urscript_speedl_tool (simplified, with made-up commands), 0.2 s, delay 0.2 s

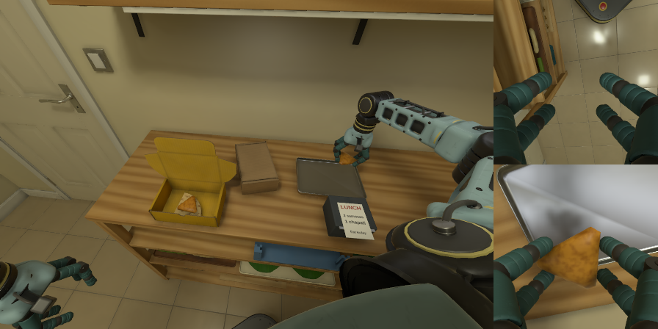R 372 506 512, 1 100 1, -92 0 40, 42, tips 19 -29 130, 19 30 131, -19 30 131, -19 -31 131. L -354 466 77, 15 99 8, -28 11 -95, 44, tips 18 30 131, 19 -30 131, -19 -30 131, -19 30 131. Base. Head -28 46. Camera 1472, 0 73 69, 100 0 0

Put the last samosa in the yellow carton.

right: speedl(in_tool([0.190, 0.146, -0.002, -0.01, -0.02, 0.13]), a=5)
right: rq_move(166)
right: set_thumb([0.000, 0.000, 0.000])
right: set_index([0.000, 0.000, 0.000])
right: set_middle([0.000, 0.000, 0.000])
right: set_ring([0.000, 0.000, 0.000])
left: speedl(in_tool([-0.001, 0.002, 0.000, 0.00, 0.00, 0.00]), a=5)
left: rq_move(155)
left: set_thumb([0.000, 0.000, 0.000])
left: set_index([0.000, 0.000, 0.000])
left: set_middle([0.000, 0.000, 0.000])
left: set_ring([0.000, 0.000, 0.000])
set_base([0.000, 0.000, 0.00])
set_head([0.00, 0.00])
